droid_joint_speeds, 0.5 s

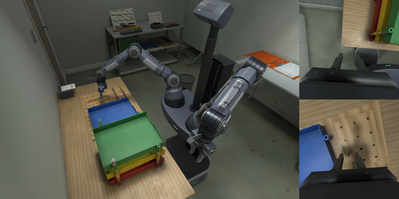R joints 20 44 -15 70 -6 48 -16, 555 -486 92, 17 -4 -98, -22 -98 0, 36. L joints 28 -14 3 114 -15 64 -21, 302 380 280, 14 0 -99, 0 -100 0, 40. Torso joints 486. Base. Camera 680 663 977, -34 -68 -65, -90 44 0

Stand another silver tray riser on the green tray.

[0.05, 0.14, 0.01, 0.01, 0.01, -0.16, -0.01, 0.68, 0.00, 0.00, 0.00, 0.00, 0.00, 0.00, 0.00, 0.64, 0.000, 0.000, 0.000, 0.000]
